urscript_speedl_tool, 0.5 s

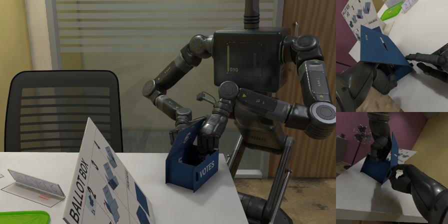R 65 456 1049, 5 74 -67, -24 -65 -72, 0, tips 32 78 94, 29 110 121, 5 40 64, -10 38 59, -22 37 55. L 126 422 970, -3 100 2, 61 0 79, 0, tips 17 -34 107, 20 -47 105, 6 -45 63, -10 -43 56, -22 -42 51. Base. Camera 483, 0 27 96, 100 0 0

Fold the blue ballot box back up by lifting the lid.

speedl(in_tool([0.003, 0.068, -0.039, 0.02, -0.02, 0.02]), a=5) # right
rq_move(255) # right
set_thumb([0.000, 0.000, 0.000]) # right
set_index([-0.002, 0.000, 0.000]) # right
set_middle([0.000, 0.000, 0.000]) # right
set_ring([0.000, 0.000, 0.000]) # right
set_little([0.000, 0.000, 0.000]) # right
speedl(in_tool([0.002, -0.003, -0.035, 0.00, 0.00, 0.00]), a=5) # left
rq_move(251) # left
set_thumb([-0.003, 0.033, 0.018]) # left
set_index([-0.006, -0.028, 0.017]) # left
set_middle([0.000, 0.000, 0.000]) # left
set_ring([0.000, 0.000, 0.000]) # left
set_little([0.000, 0.000, 0.000]) # left
set_base([0.000, 0.000, 0.000])
